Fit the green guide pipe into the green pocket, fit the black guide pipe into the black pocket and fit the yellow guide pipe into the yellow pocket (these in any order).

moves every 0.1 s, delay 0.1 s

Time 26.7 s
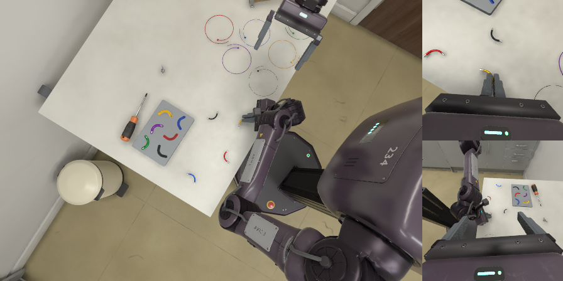C585 R544658318463567435410491542110e645615363 L532731291444582507511500599004e521669214

L470476498500510500500
L461481497500514500500
L455487497500516500500
L453491497500516500500
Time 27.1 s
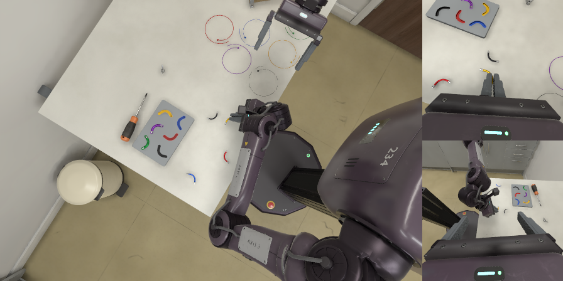C585 R544658318463567435410491542110e645615363 L517722291446582516529500596004e514666205

L454495498500516500500
L454498498500516500500e456452488
L454501497500516500500e463452486
L455504497500516499500e473458484
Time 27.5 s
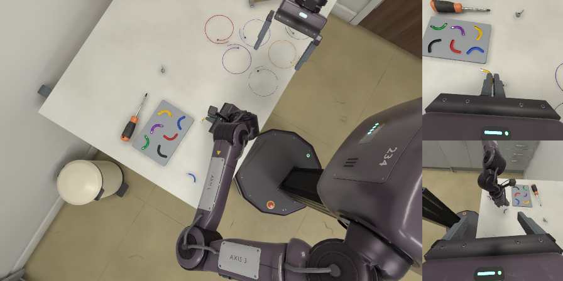C585 R544658318463567435410491542110e645615363 L497720290451582529551501586004e496649199

L454506497501515500500
L455507497501514500500
L462508497500512500500
L470508498500509500500
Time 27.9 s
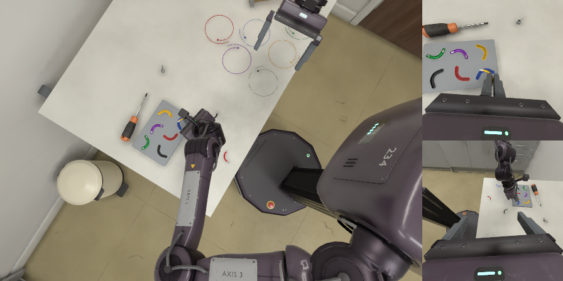C585 R544658318463567435410491542110e645615363 L477723290459582539569500572004e487634193

L479507498501506500500
L488505498501503500500
L495502498500501500500
hold
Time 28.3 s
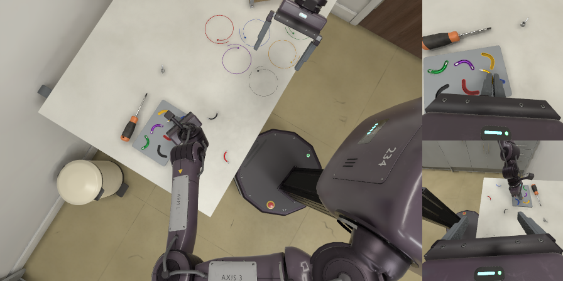C585 R544658318463567435410491542110e645615363 L468726289462582543575500567004e486632191

hold
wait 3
L501500500
hold
L501500499
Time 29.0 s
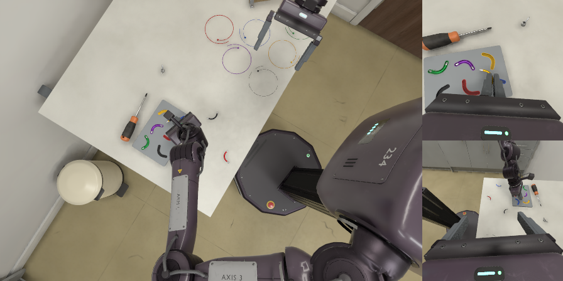C585 R544658318463567435410491542110e645615363 L468726289462582542575500566004e486632191

hold
hold
L495501505
L489503512500501500500
L485505518
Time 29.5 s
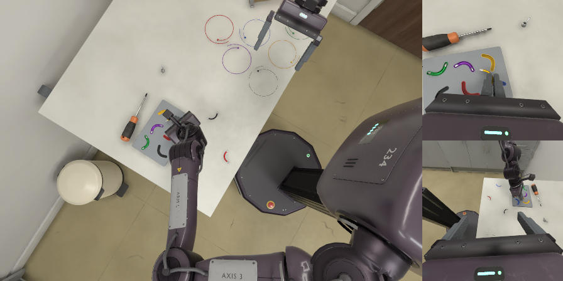C585 R544658318463567435410491542110e645615363 L467727291462582542575500566004e486632192

L483507519
L487507514
L492507508500501500500
L497505502
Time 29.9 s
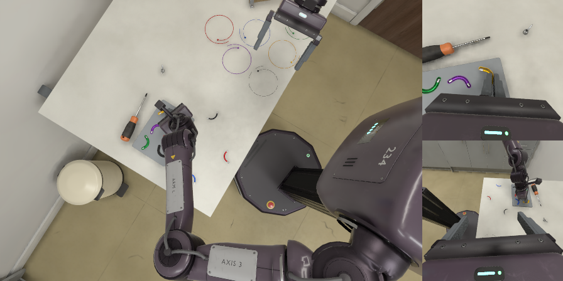C585 R544658318463567435410491542110e645615363 L460731299463583542576500565004e487635201

L500503500501500501516
hold
L501500499500500500500
hold
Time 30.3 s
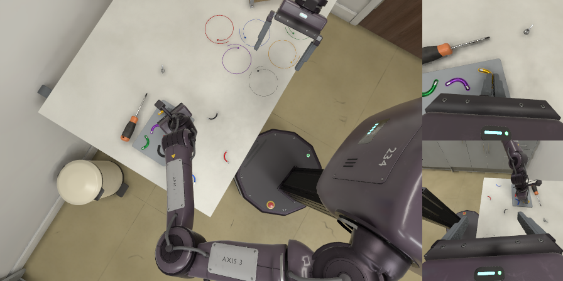C585 R544658318463567435410491542110e645615363 L460732299463582543576500565012e487636202

hold
hold
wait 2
L502491498500499500500
L506483497500498500500
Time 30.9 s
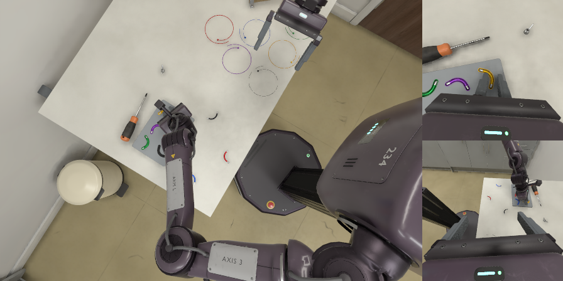C585 R544658318463567435410491542110e645615363 L460732299463582543576500565020e487636202

L515478495500493500500
L525478492500487500500
L531482490500484500500
L535488489500483500500
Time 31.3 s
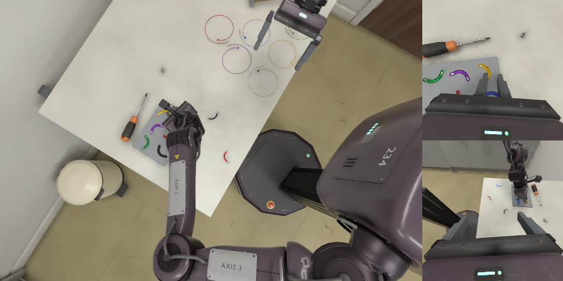C585 R544658318463567435410491542110e645615363 L468723296457582537566500575020e487635198

L538494489500482500500
L538498489500481500500
L538501488499481500500
L539503488499482500500
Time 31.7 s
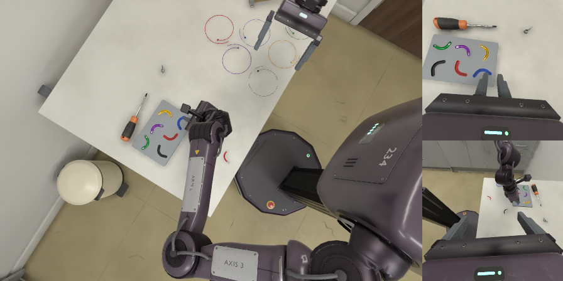C585 R544658318463567435410491542110e645615363 L482720292450582527546500589020e491642200

L541506488500482500500
L541508487500482500500
L537511487500484500500
L531512489500487500500
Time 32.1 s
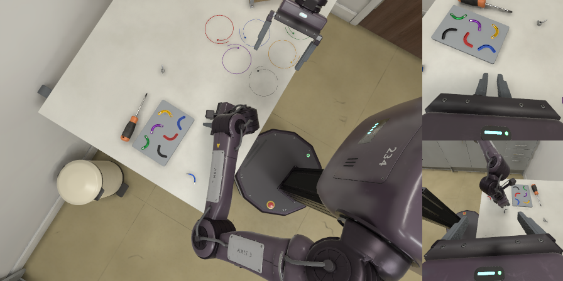C585 R544658318463567435410491542110e645615363 L501723286445583510518500598020e511664203

L522510493500491501500
L513508495499495500500
L506504497
L502501498500500500500
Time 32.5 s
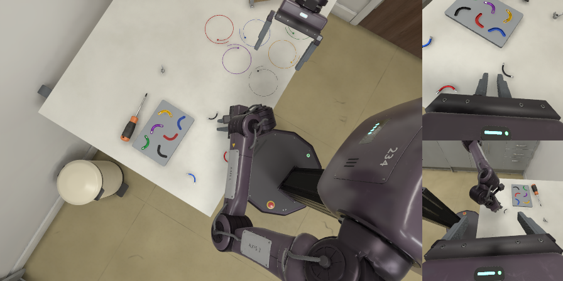C585 R544658318463567435410491542110e645615363 L509727284444583503506500600020e516668203

hold
hold
L494501504
L487504510
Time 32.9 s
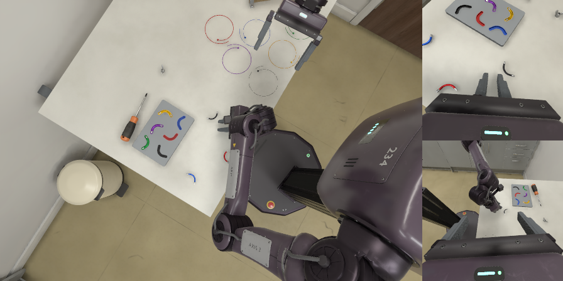C585 R544658318463567435410491542110e645615363 L509727284444582503506500600020e516667204

L481508515
L479510516
L484510511
L492509505501500500494
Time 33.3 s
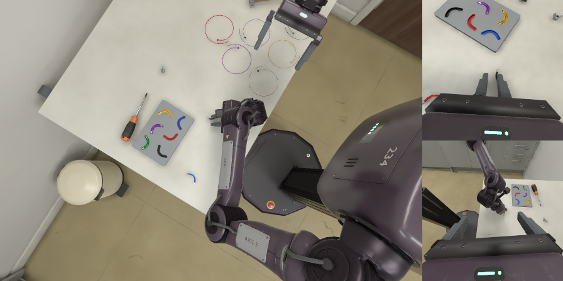C585 R544658318463567435410491542110e645615363 L502731290443582503506501600020e511663211

L497506501
L499503499
hold
L500500499
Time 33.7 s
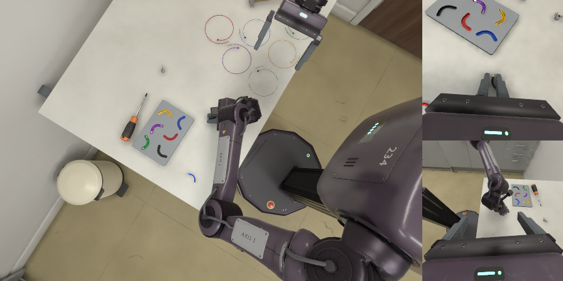C585 R544658318463567435410491542110e645615363 L499734292443582504506500600014e508661213

hold
L500499499500500500486
L501499499
hold
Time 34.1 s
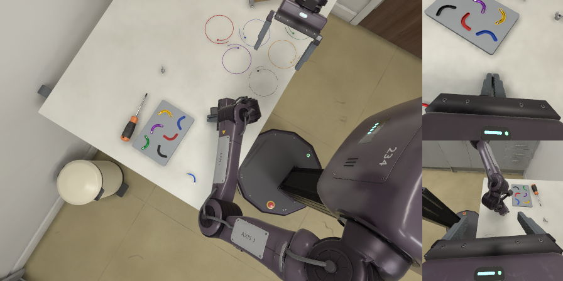C585 R544658318463567435410491542110e645615363 L499734292443582504506500600004e508661213

hold
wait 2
L500494499
L498488498500502500500
L492482493500507500500
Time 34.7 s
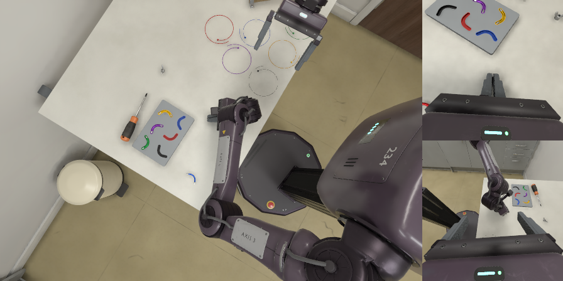C585 R544658318463567435410491542110e645615363 L499733292444582504507500600004e508661212

L486477489500512500500
L480479487500515500500
L478485486500517500500
L478489486500518500500
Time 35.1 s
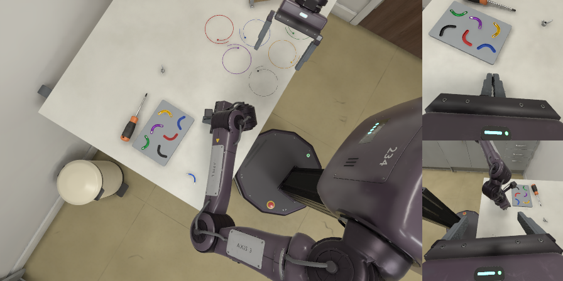C585 R544658318463567435410491542110e645615363 L494725288445582513522500597004e501655205

L479492485500518500500
L479494484500519499500
L479495484500519499500
L479496485500518500500
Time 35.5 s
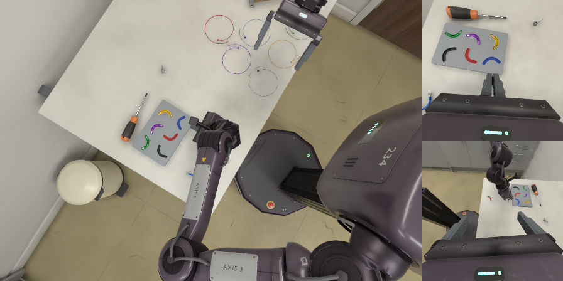C585 R544658318463567435410491542110e645615363 L484721282450582527549500587004e487635194

L478497485500518500500
L478498485501519500500
L478499485501519500500
L478500485500518500500
